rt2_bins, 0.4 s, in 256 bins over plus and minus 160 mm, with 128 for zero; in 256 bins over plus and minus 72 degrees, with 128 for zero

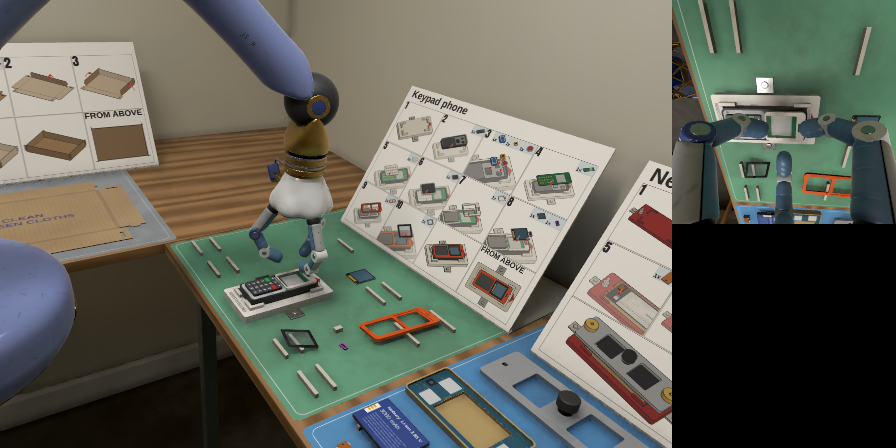R 538 9 872, -5 2 -100, 88 -46 -5, 38, tips 0 -27 133, 24 14 133, -23 14 133. Camera 205 -632 1293, 48 76 -44, 86 -50 7

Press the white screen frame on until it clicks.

0 128 128 129 128 128 128 190 128 128 128 128 128 128 128 127 128
